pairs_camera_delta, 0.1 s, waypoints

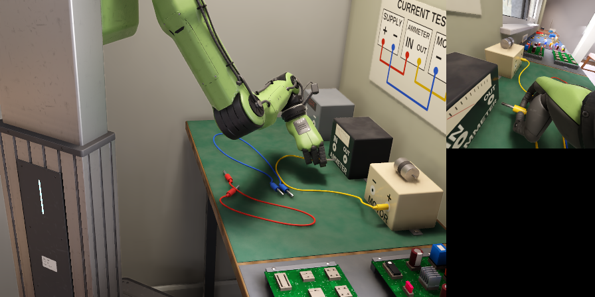R 256 40 1411, 33 79 51, 19 47 -86, 2, tips 18 34 106, 18 57 108, 7 45 63, -10 43 56. Base. Camera 670, 4 -90 -43

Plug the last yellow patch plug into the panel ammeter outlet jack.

position x=+0 y=+1 z=+0 rotation rx=+0.0 ry=-0.1 rz=+0.0 grip=-2 thumb thumb_x=+1 thumb_y=+7 thumb_z=-3 index index_x=+1 index_y=-7 index_z=-4 middle middle_x=+0 middle_y=+0 middle_z=+0 ring ring_x=+0 ring_y=+0 ring_z=+0 | base forward=+0 left=+0 turn_left=+0.0
